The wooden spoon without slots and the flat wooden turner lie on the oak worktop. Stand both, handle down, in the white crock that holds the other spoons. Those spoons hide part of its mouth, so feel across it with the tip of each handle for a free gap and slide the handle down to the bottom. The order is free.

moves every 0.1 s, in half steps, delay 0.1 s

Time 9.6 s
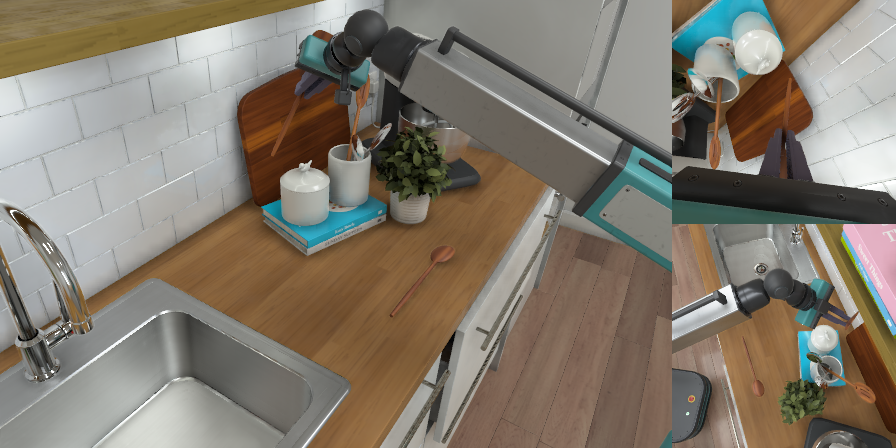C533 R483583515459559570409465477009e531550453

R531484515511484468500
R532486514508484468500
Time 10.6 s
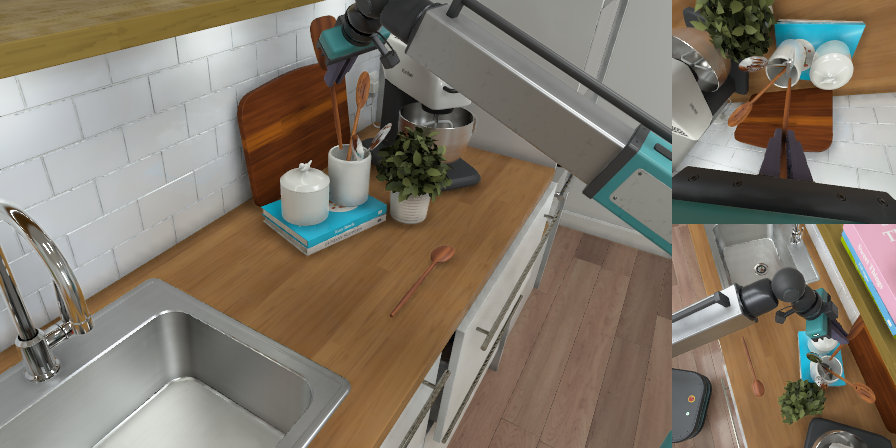C533 R498581520476573564417520447009e533539462

R500504500
R499502501500498497500
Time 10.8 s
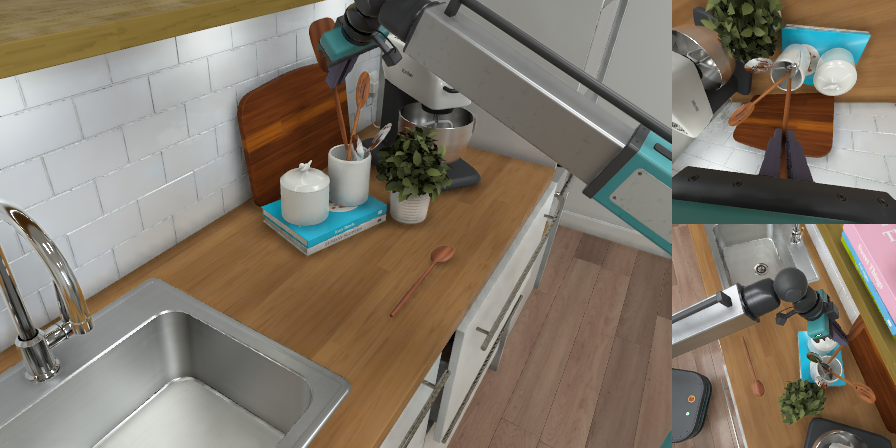C533 R498581520478574564420523445009e532539462

R500502500
hold
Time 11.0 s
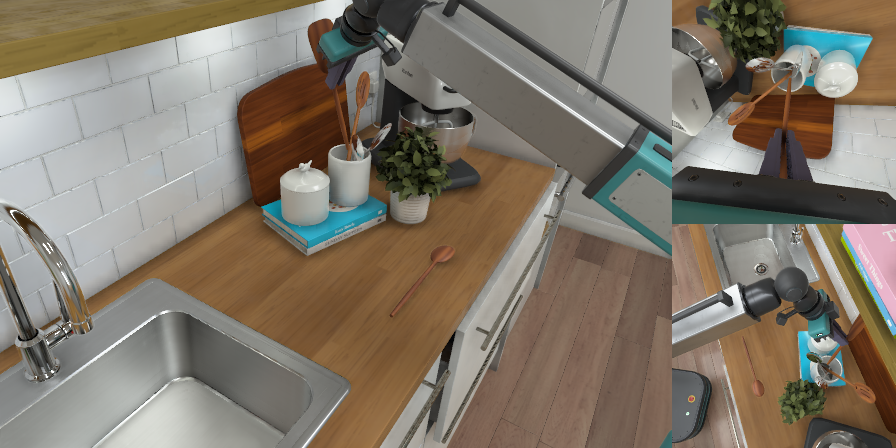C533 R498582520478574564420524445009e532539462

hold
hold
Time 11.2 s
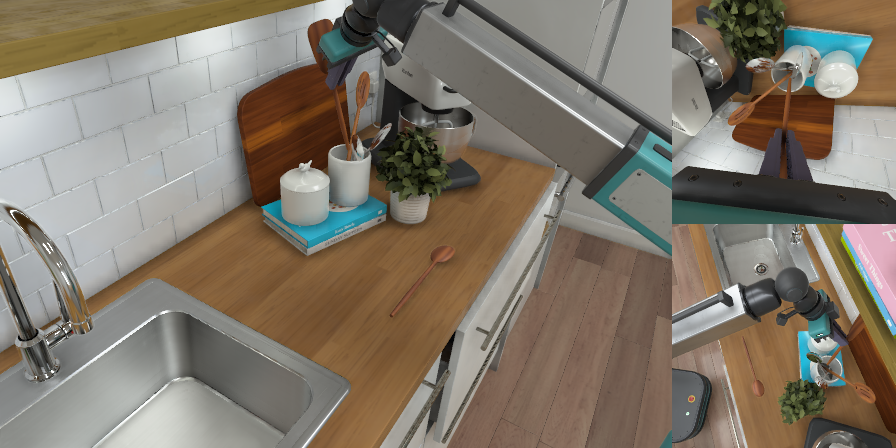C533 R498582520478574564420524445009e532539462

R497500500
R494502497
R490504495
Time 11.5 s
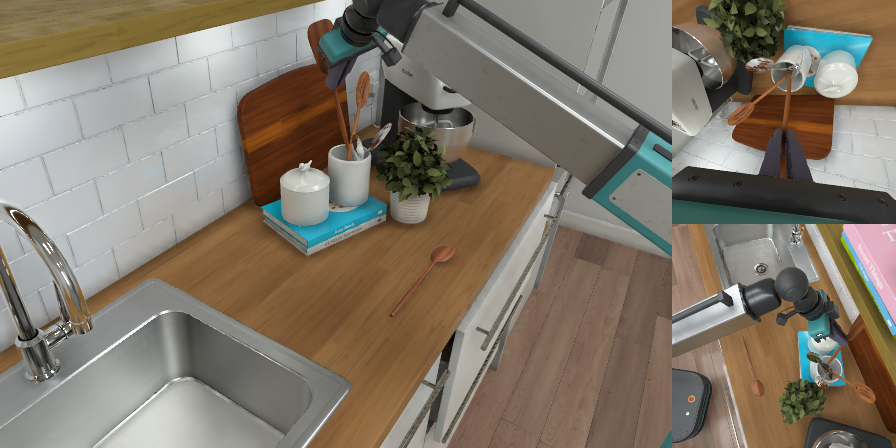C533 R497582520478574564420524445009e531540462

R490504495
R490506495
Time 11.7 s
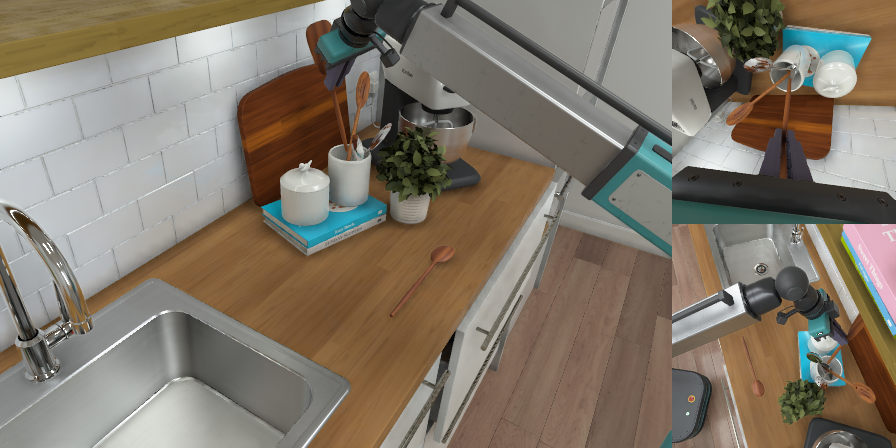C533 R496582520478574564420524445009e530540462

R493508496
R494510497
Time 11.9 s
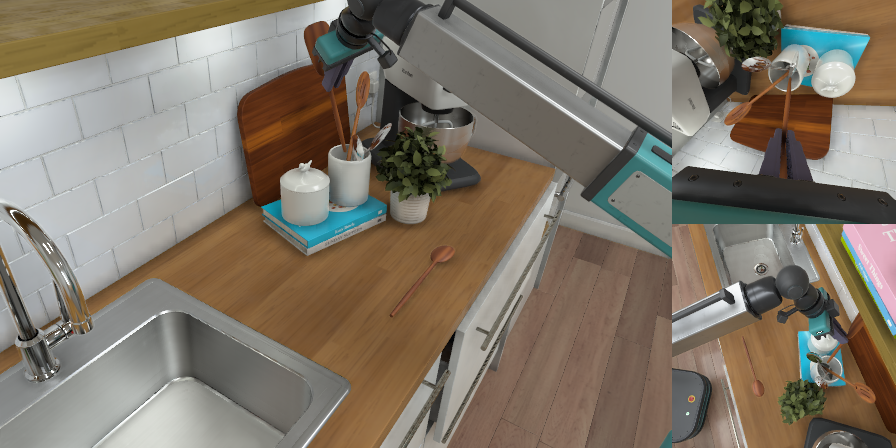C533 R495583519478574564420524445009e529541461

R494510497
R497510497
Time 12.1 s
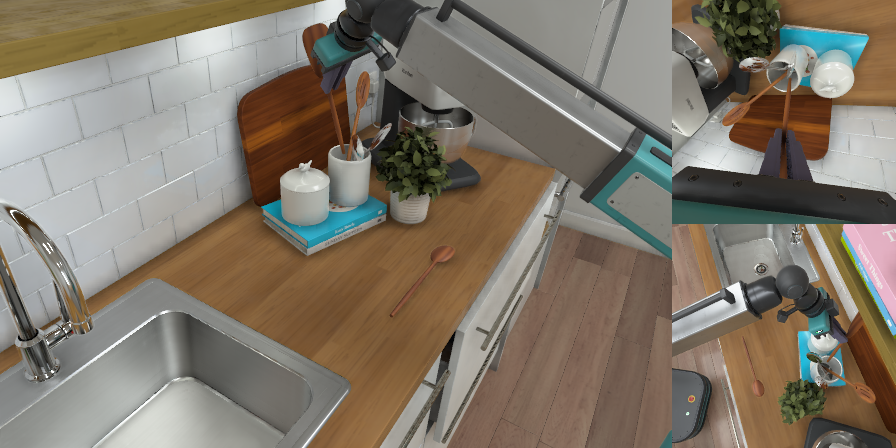C533 R495584519478574564420524445009e529542461

R499510499
R500512500499500499500
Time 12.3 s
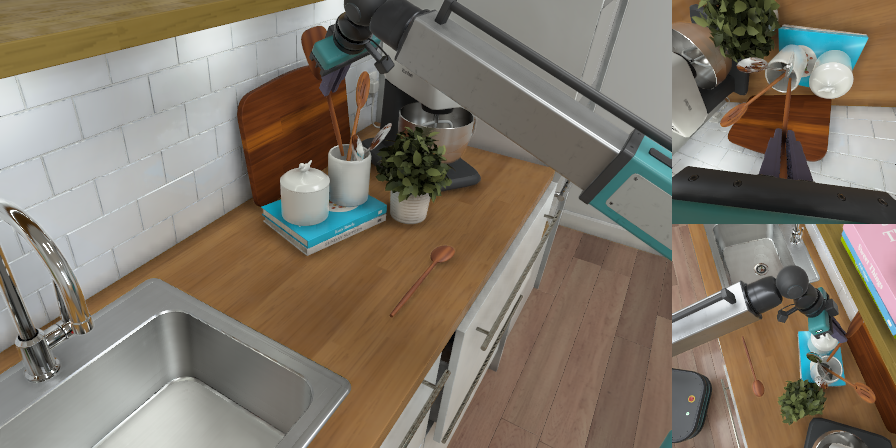C533 R495585519478574564420524445009e529543461

R500512500
R500510500
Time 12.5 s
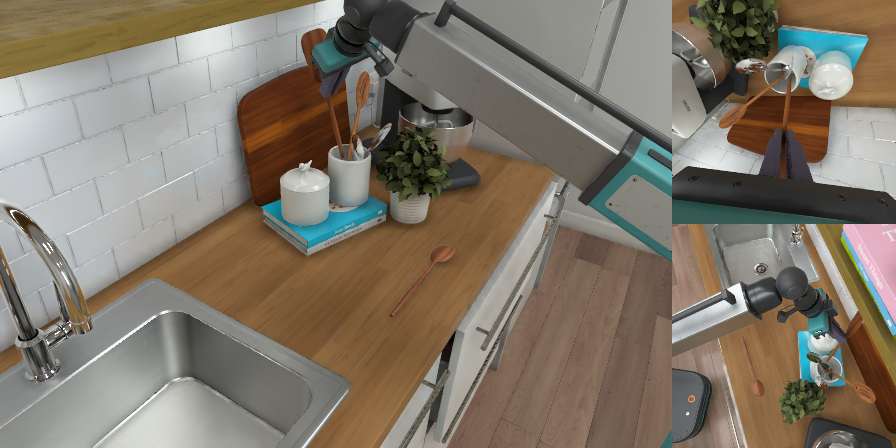C533 R495587519478574563420524445009e529544461

R501510499
R501510499501500499500
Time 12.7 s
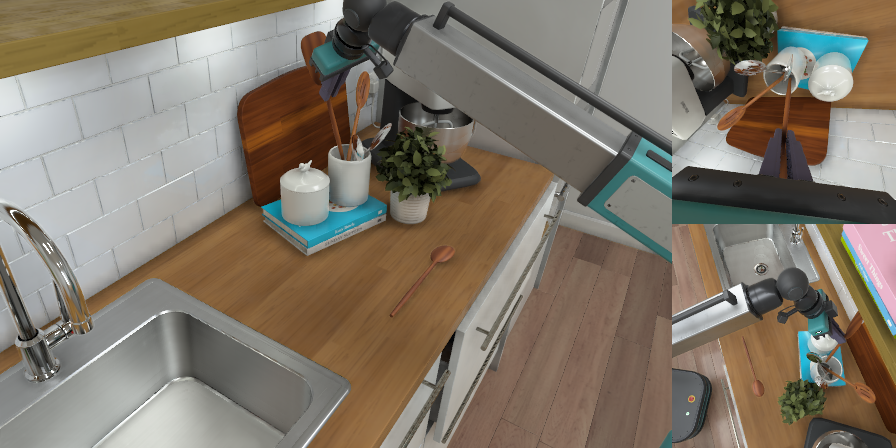C533 R495588519479574563420524445009e529545461

R500510500500500497500
R500512500
